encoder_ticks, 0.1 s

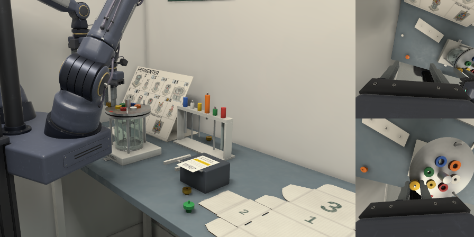R joints -17 37 17 114 -38 48 62, 368 -30 960, 0 0 -100, 1 -100 0, 26. L joints -18 23 -9 95 -18 66 10, 462 186 1072, 0 0 -100, -13 -99 0, 82. Torso joints 567. Base. Camera -710 -932 1290, 84 47 -27, 49 -87 0
1854,2472,2245,3343,1614,2595,2748,26,1848,2313,1948,3134,1842,2796,2160,82,567,0,0,2048

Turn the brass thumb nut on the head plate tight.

1789,2462,2163,3343,1672,2572,3023,0,1848,2313,1948,3134,1842,2796,2160,82,567,0,0,2048
